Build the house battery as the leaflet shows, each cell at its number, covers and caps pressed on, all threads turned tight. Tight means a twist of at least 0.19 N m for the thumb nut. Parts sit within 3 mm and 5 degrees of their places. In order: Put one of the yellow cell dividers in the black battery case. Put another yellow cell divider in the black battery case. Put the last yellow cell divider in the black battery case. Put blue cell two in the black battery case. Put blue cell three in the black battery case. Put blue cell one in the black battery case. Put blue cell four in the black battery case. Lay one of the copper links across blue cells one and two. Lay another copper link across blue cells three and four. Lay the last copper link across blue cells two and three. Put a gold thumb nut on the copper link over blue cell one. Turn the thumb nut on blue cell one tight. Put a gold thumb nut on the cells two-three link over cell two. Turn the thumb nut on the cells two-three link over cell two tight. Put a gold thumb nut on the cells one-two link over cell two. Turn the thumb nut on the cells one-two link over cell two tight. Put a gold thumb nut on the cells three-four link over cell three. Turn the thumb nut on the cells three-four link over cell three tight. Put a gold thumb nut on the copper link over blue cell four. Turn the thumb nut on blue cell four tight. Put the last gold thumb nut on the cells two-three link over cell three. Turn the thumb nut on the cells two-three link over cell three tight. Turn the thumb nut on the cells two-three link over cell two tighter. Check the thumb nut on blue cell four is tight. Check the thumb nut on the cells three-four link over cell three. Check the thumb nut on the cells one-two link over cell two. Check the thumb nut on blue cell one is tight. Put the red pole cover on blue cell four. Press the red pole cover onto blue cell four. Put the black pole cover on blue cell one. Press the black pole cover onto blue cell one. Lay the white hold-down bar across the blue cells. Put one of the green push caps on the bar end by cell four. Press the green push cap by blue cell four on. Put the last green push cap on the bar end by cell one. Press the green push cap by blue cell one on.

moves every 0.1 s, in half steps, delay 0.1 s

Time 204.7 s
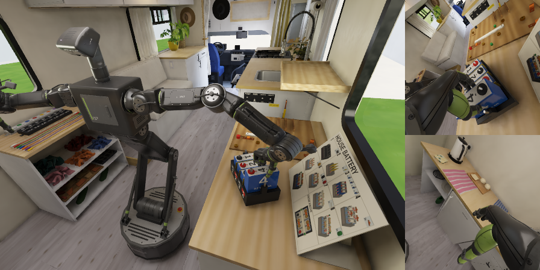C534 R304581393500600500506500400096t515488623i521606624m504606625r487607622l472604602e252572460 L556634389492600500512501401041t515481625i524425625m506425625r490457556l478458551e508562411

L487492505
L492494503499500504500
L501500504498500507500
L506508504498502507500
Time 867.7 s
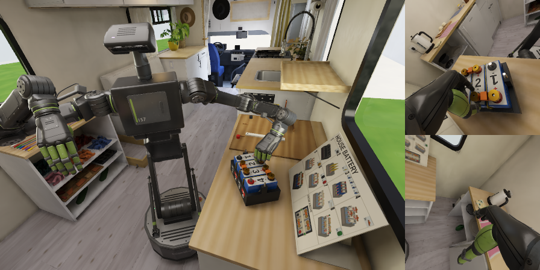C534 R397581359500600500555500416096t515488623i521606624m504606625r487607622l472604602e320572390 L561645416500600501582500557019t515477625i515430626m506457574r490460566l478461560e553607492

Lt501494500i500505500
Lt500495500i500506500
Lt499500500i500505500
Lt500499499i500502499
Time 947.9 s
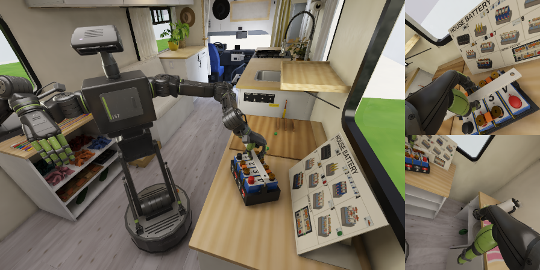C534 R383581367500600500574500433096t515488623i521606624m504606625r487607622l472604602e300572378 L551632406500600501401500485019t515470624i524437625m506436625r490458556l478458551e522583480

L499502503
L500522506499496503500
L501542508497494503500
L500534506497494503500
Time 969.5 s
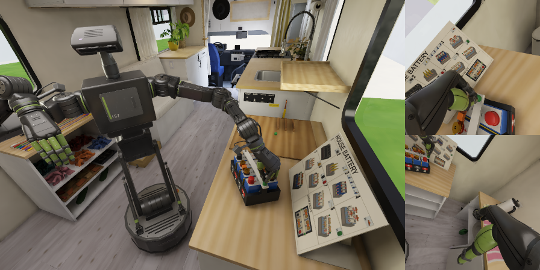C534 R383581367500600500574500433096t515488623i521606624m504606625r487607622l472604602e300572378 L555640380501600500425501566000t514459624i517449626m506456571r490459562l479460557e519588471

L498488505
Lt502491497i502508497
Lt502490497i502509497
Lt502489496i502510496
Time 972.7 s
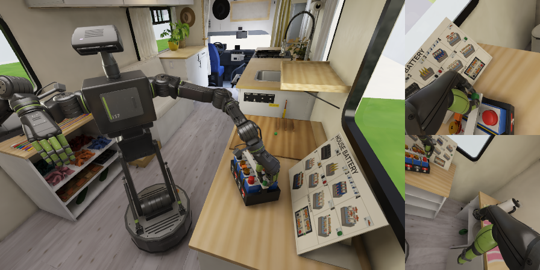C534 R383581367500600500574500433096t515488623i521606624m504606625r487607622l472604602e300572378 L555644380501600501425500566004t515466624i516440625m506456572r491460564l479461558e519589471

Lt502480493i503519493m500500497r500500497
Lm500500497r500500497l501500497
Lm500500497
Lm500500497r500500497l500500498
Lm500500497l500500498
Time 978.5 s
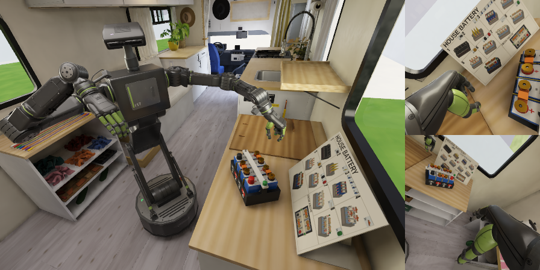C534 R419580404500600499586500449096t515488623i521606624m504606625r487607622l472604602e335572398 L585632449500600501413500550015t515475624i515432626m506457574r490460566l479461559e533585532

B474531530
B482521521
B492510510
hold
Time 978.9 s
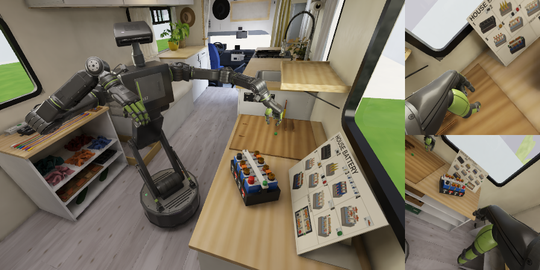C534 R429580418500600499589500455096t515488623i521606624m504606625r487607622l472604602e346572406 L592631475500600500410500544015t515475624i515432626m506457574r490460566l479461559e534585552

hold
L492494495
hold
hold
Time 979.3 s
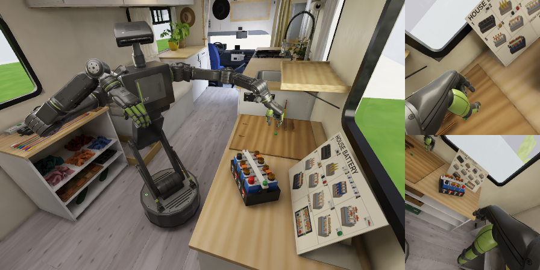C534 R428581415500600500589500454096t515488623i521606624m504606625r487607622l472604602e345572405 L591631471500600501410500544015t515475624i515432626m506457574r490460566l479461559e534585552

hold
hold
hold
hold
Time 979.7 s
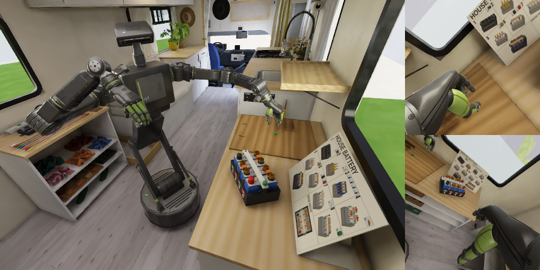C534 R428581416500600500589500455096t515488623i521606624m504606625r487607622l472604602e346572405 L592632473500600501410500544015t515475624i515432626m506457574r490460566l479461559e534585552

L509512518t500502500i500498500
L524530542t500503500
L540546562
L546554568500502500500
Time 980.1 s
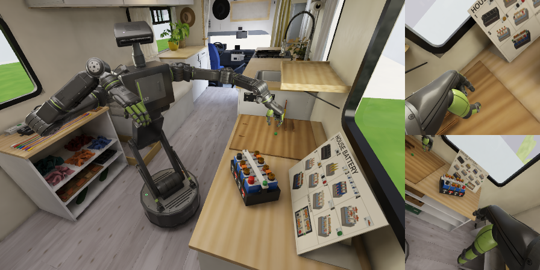C534 R428581416500600500589500454096t515488623i521606624m504606625r487607622l472604602e345572405 L597638480500600501410500544019t515477624i516430626m506457574r490460566l479461559e534587556

L546556575
L544554574
L543554578
L540552575499502498500
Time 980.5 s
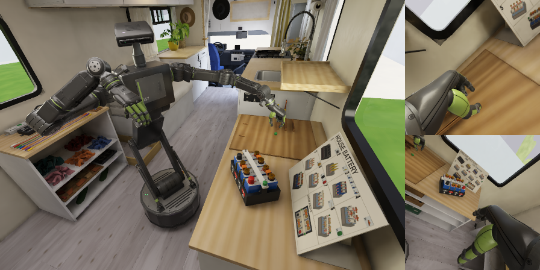C534 R428581416500600500589500454096t515488623i521606624m504606625r487607622l472604602e345572405 L607651497500600502411499545019t515477624i516430626m506457574r490460566l479461559e532590562

L535544566
L527532550
L515516529
hold
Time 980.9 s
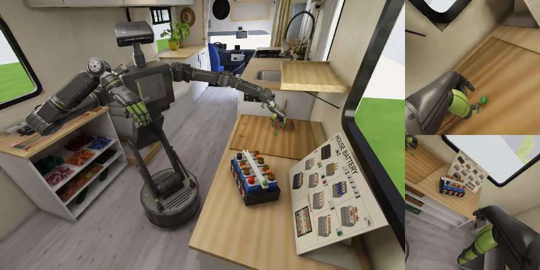C534 R428581416500600500589500454096t515488623i521606624m504606625r487607622l472604602e345572405 L613659508500600501411500546019t515477624i516430626m506457574r490460566l479461559e531593563

hold
L496496499
hold
hold
L497512497
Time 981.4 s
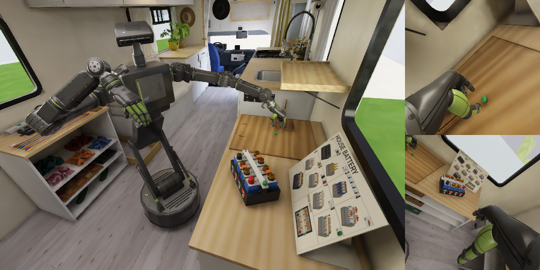C534 R428581416500600500589500454096t515488623i521606624m504606625r487607622l472604602e345572405 L613659508500600502411500546019t515477624i516430626m506457574r490460566l479461559e531593563

L496526495498500501500
L494532496
L497532499
L497532499
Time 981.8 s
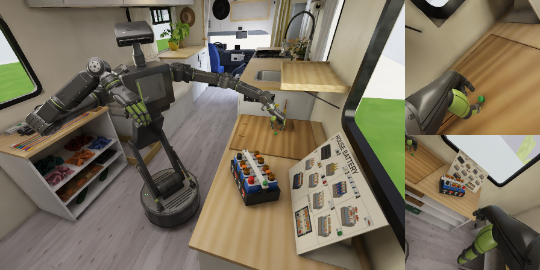C534 R428581416500600500589500454096t515488623i521606624m504606625r487607622l472604602e345572405 L612665507500600501411499546019t515477624i516430626m506457574r490460566l479461559e531596561

L496532501e500510481
L496522501
L498508501
L498502501
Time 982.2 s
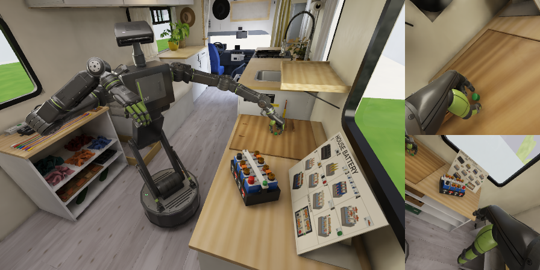C534 R428581416500600500589500454096t515488623i521606624m504606625r487607622l472604602e345572405 L612671507500600501411500546019t515477624i516430626m506457574r490460566l479461559e531598558

hold
hold
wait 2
Lt500495500i500506500
hold
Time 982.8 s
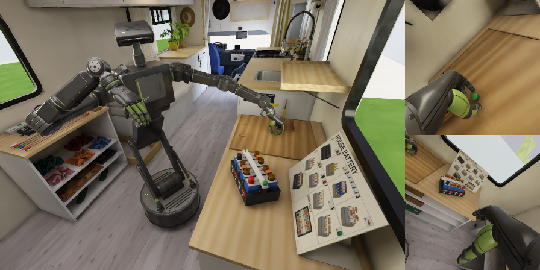C534 R428581416500600500589500454096t515488623i521606624m504606625r487607622l472604602e345572405 L612671507500600501411500546018t515477624i516431626m506457574r490460566l479461559e530598558

Lt500495500i500506500
Lt500496500i500506500
Lt499496500i500506500
Lt499496500i500507500
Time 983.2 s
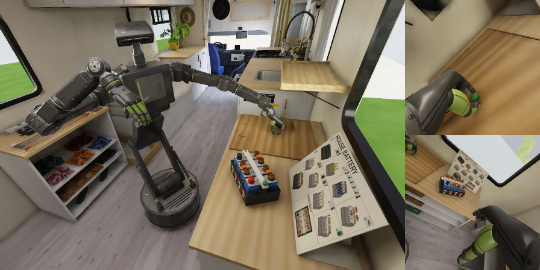C534 R428581416500600500589500454096t515488623i521606624m504606625r487607622l472604602e345572405 L612671507500600501411500546008t515471624i516439626m506457574r490460566l479461559e530598558

Lt500496500i501507500
Lt501496499i501506498m500500499
Lt502490497i502510496m500500497r500499498l500499498
Lt502485495i502514494r500500497l501500497
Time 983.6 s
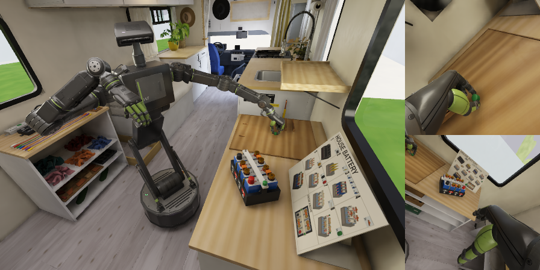C534 R428581416500600500589500454096t515488623i521606624m504606625r487607622l472604602e345572405 L612671507500600501411500546006t515470625i516442626m507457573r490460565l479461559e530598558

Lm500500497r500500497l501500497
Lt502484496i503514495m500500497r500500497l501499498
Lt502485496m500500497r500500497l501500498
Li502514495m500500497r500500497l500500498
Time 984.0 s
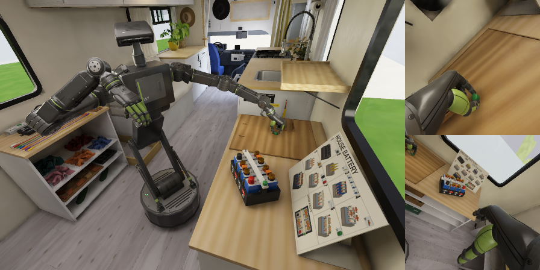C534 R428581416500600500589500454096t515488623i521606624m504606625r487607622l472604602e345572405 L612671507500600501411500546005t515469624i517442626m507456569r490460562l479460556e530598558

hold
L496492499m500500497r500500497l500500498
L492470496500502500500
L488446490500504500500m500500497r500499498l500499498
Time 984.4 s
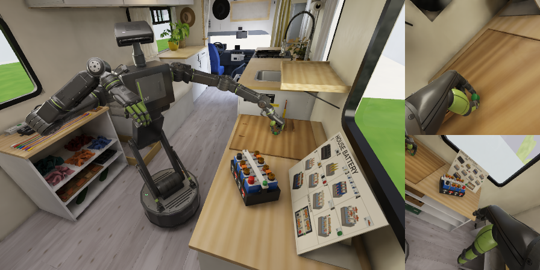C534 R428581416500600500589500454096t515488623i521606624m504606625r487607622l472604602e345572405 L612670507500600501411499546005t514469624i516442626m507456567r491460559l479460554e531598558

L467440467500512500500
L442448440500522500500m500499498r499499499l500499499
L429458428500528500500
L427464427500528500500t503485496m500499498r499499499l500499499
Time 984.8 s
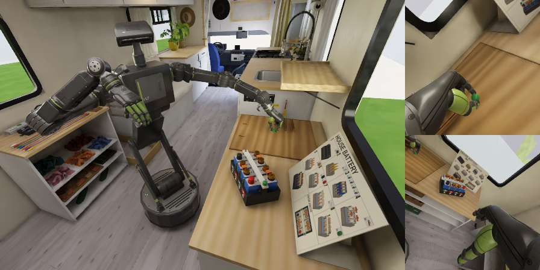C534 R428581416500600500589500454096t515488623i521606624m504606625r487607622l472604602e345572405 L602658496500600501419500559005t514469624i516442626m507455564r490459557l478459552e531593564

L426466425500528500500
L428466424500530500500e507490483
L428466426501530502500t503485495r500498499
L426464425501528502500
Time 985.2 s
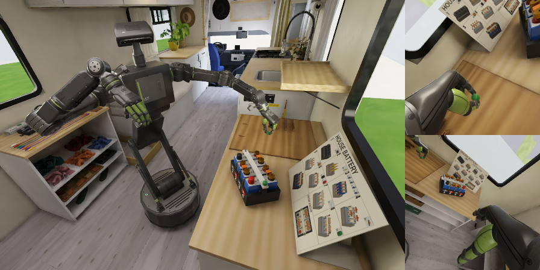C534 R428581416500600500589500454096t515488623i521606624m504606625r487607622l472604602e345572405 L589652481501600501432500573005t515469624i516442626m507455563r490458557l478458551e532591563

L428464426500528500500
L428466426500528500500
L428466426500528500500
L428464426498528501500
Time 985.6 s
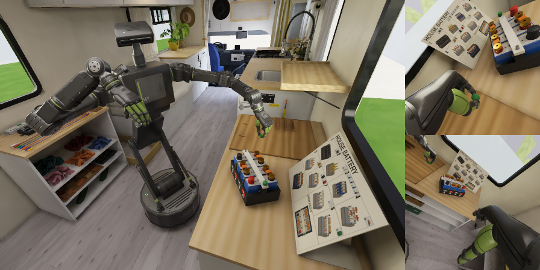C534 R428581416500600500589500454096t515488623i521606624m504606625r487607622l472604602e346572405 L572644462501600501451499587005t515469624i516442626m507455563r490457556l478458551e533591554

L428466426499528503500e501492449
L426466425501530502500e499490443
L428466426500528500500e496492437
L430466430500528500500
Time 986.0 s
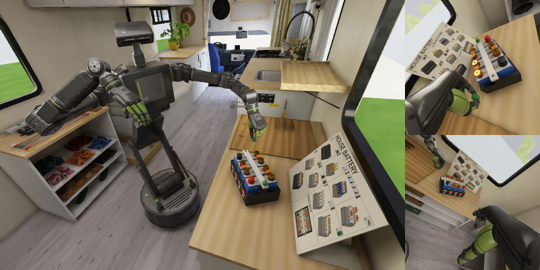C534 R428581416500600500589500454096t515488623i521606624m504606625r487607622l472604602e345572405 L558638447500600501469499595005t515469624i516442626m507455563r490457556l478458551e533590545

L440470441498524501500
L453476453498518501500
L474486475500510500500
L492494495
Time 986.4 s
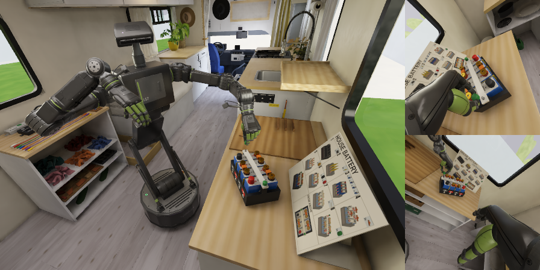C534 R428581416500600500589500454096t515488623i521606624m504606625r487607622l472604602e345572405 L546632434500600501485499599005t515469624i516442626m507455563r490457556l478458551e531588533

hold
hold
hold
hold
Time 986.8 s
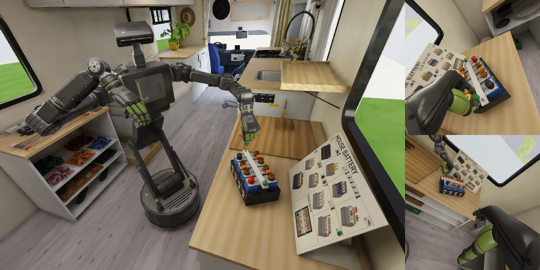C534 R428581416500600500589500454096t515488623i521606624m504606625r487607622l472604602e345572405 L546632434500600501485499599005t515469624i516442626m507455563r490457556l478458551e531588533

L501498504
hold
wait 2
L500522500498500501500
L500544500497500503500
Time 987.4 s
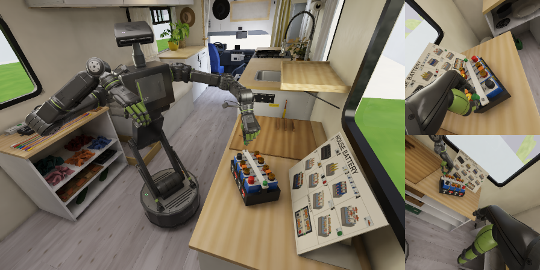C534 R428581416500600500589500454096t515488623i521606624m504606625r487607622l472604602e345572405 L546632434500600501485499599005t515469624i516442626m507455563r490457556l478458551e531588533

L500540500497500503500
L500518500
hold
hold
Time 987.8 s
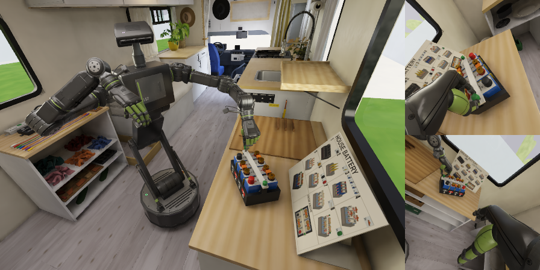C534 R428581416500600500589500454096t515488623i521606624m504606625r487607622l472604602e345572405 L547640434499600499485500599005t515469624i516442626m507455563r490457556l478458551e530592533

L499498503
hold
hold
L499502503
L501504502
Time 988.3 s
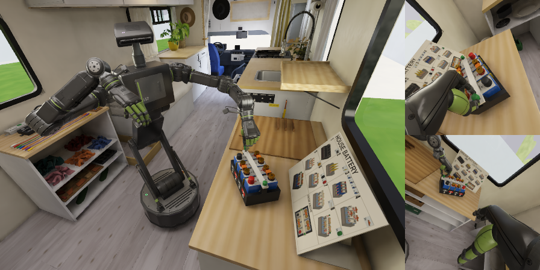C534 R428581416500600500589500454096t515488623i521606624m504606625r487607622l472604602e345572405 L547640434499600499485500599005t515469624i516442626m507455563r490457556l478458551e530592533

L502504499
L500504500
L499504503
L499504503
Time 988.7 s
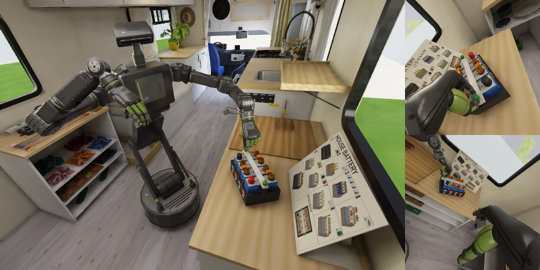C534 R428581416500600500589500454096t515488623i521606624m504606625r487607622l472604602e345572405 L547642434499600499485500599005t515469624i516442626m507455563r490457556l478458551e530593533

L499502503
L499502503
L499504503
L499506503
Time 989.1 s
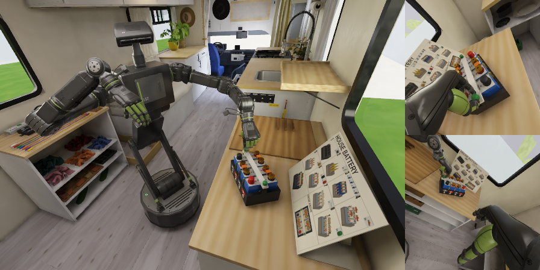C534 R428581416500600500589500454096t515488623i521606624m504606625r487607622l472604602e345572405 L547643434499600499485500599005t515469624i516442626m507455563r490457556l478458551e530594533

L499504503501500502500
L499498503500500500500
hold
hold
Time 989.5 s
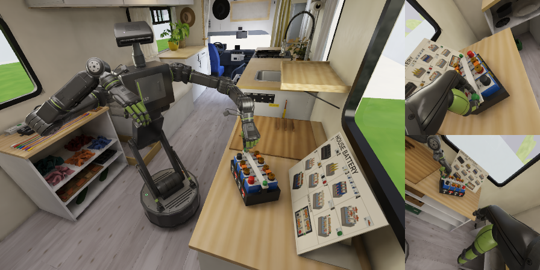C534 R428581416500600500589500454096t515488623i521606624m504606625r487607622l472604602e345572405 L547643434499600499485501599005t515469624i516442626m507455563r490457556l478458551e530594533

hold
hold
hold
Lt502488497i502512496
Lt501495499i501505499
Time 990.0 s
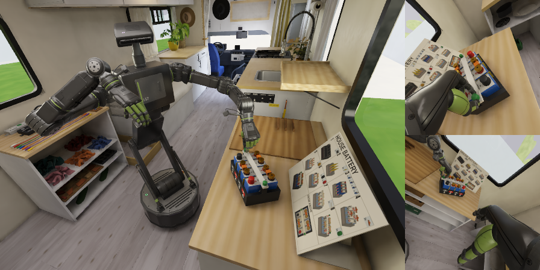C534 R428581416500600500589500454096t515488623i521606624m504606625r487607622l472604602e345572405 L547643434499600499485501599005t515469624i516442626m507455563r490457556l478458551e530594533

L501498502501500502500t500501500i500499500
Lt500503500i500497500
Lt500504500i499496500
L499498503t500505500i499492499m500501504r500502503l501502502
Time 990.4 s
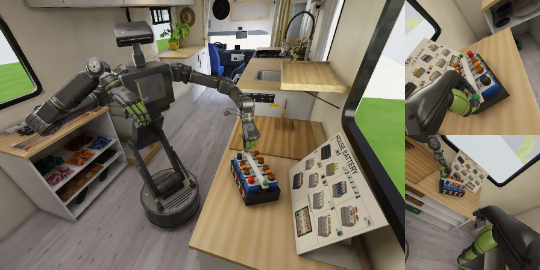C534 R428581416500600500589500454096t515488623i521606624m504606625r487607622l472604602e345572405 L547643434498600500485500599009t515471624i516439626m507455563r490457556l478458551e530594532

Lt500502500i499494499r500503504l501503503
Lt500499500i500497500m500501508r500502506l500502505
Lm500500505
Lt500499500l500500502
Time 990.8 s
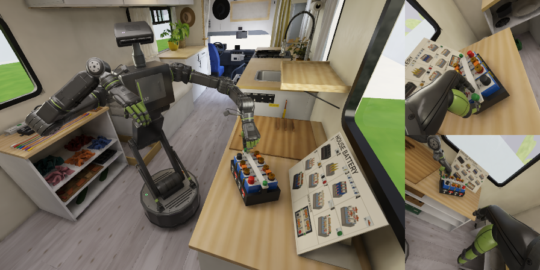C534 R428581416500600500589500454096t515488623i521606624m504606625r487607622l472604602e345572405 L547643434498600500485500599013t515473624i515433626m507457570r490460562l478461556e530594533

Lm499500502r500500502l501500502
L499490503499500498500m499500502r500500502
L499482503m500500502r500500502l501500502
L499478504501500497500m500500502r500500502l500500502
L498480505m500500502r500500502
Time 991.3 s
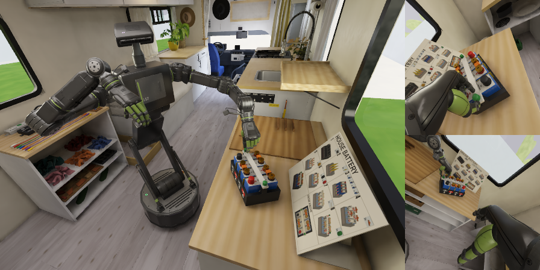C534 R428581416500600500589500454096t515488623i521606624m504606625r487607622l472604602e345572405 L547641434499600499485500599013t515473624i515433626m506456572r490460564l479461558e530593533

L497486503501500497500m500500502
hold
hold
hold
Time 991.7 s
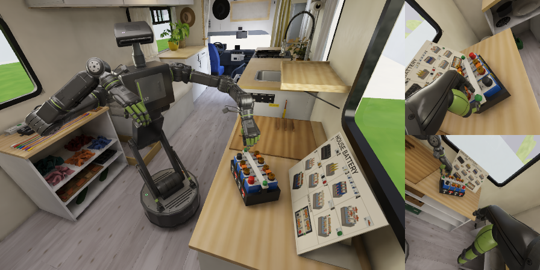C534 R428581416500600500589500454096t515488623i521606624m504606625r487607622l472604602e345572405 L547639434500600500485500599013t515473624i515433626m506457574r490460566l478461559e531592533

Lt500495500i500506500
L499496503
Li501507500
Lt500496500i501507500
Lt500496500i501507500
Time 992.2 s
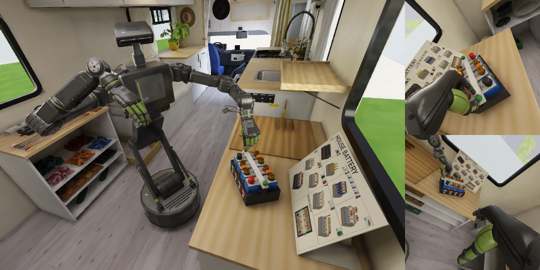C534 R428581416500600500589500454096t515488623i521606624m504606625r487607622l472604602e345572405 L547639434500600500485500599004t515468624i516441626m506457574r490460566l478461559e531592533

Lt500496500i501507499
Lt499496500i500506499
Lt499496500
Lt500496500i500502500
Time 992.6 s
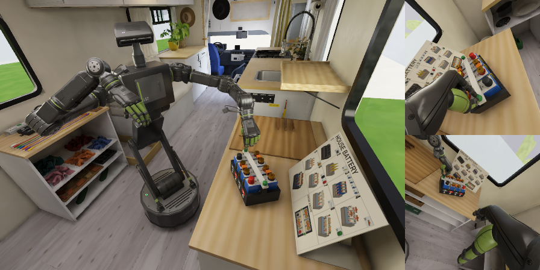C534 R428581416500600500589500454096t515488623i521606624m504606625r487607622l472604602e345572405 L547639434500600500485500599000t515463624i517448625m506457574r490460566l478461559e531592533

L499498504t500495500
hold
Lt501489496i502512496m500500499r500500499l501500499
Lt502478491i504523490m500500497r500500497l501500497
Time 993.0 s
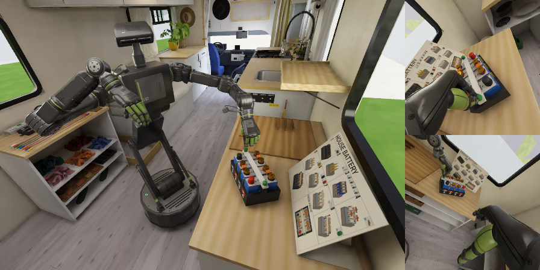C534 R428581416500600500589500454096t515488623i521606624m504606625r487607622l472604602e345572405 L547639435500600500485500599000t515460625i517449626m506457574r490460566l479461559e531592533

Lt501487495i502513495l501499497
Lt501496499i500503499m500500497r500500497
Lt501498499i501500500m500500497r500500497l500500498
L499500503t501496499i501503499m500500497r500499498l500499498
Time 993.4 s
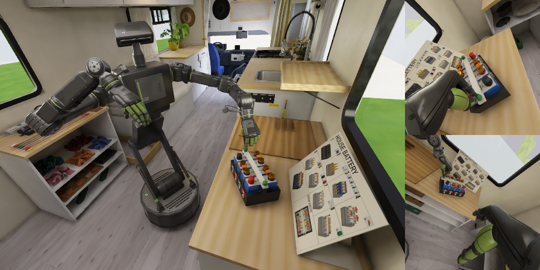C534 R428581416500600500589500454096t515488623i521606624m504606625r487607622l472604602e345572405 L547639435500600500485500599000t514460624i517449626m506456571r490459562l479460556e531592533

L499504503t501496498
L499508503
L499512503
L499518503i501506498
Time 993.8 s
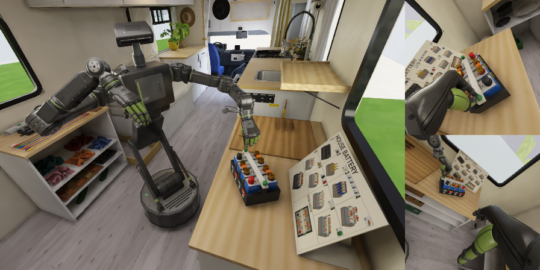C534 R428581416500600500589500454096t515488623i521606624m504606625r487607622l472604602e345572405 L547640434500600500485500599000t514460624i517449626m506456568r490459561l479460555e530592533

L499524504
L500528506t501493498i501509497m500500501l500501501
L500534506t501492498r500500501
L498538507m500500502l500501502
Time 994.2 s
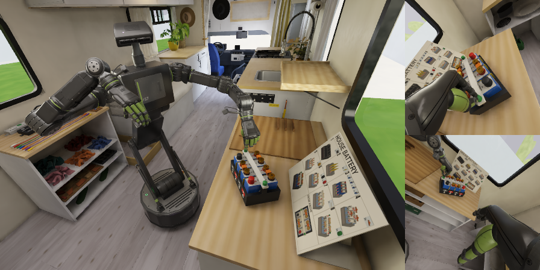C534 R427581416500600500589500454096t515488623i521606624m504606625r487607622l472604602e346572405 L547640434501600498485502599000t514461624i517450625m506456569r490459561l478460555e530593533

Li501508497r500501502
L501532508
L501522508
L501510508
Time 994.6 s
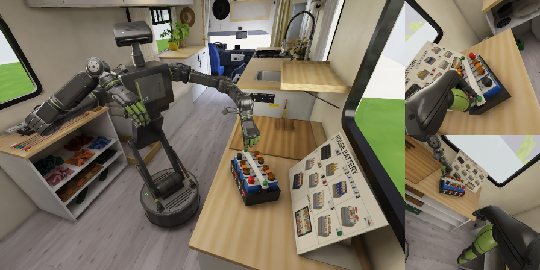C534 R427581416500600500589500454096t515488623i521606624m504606625r487607622l472604602e346572405 L547640434501600498485502599000t513461624i517450625m506456570r490460563l478461557e530593533

L501496508
L501488508
Lt502491498m500500501
Li501507497
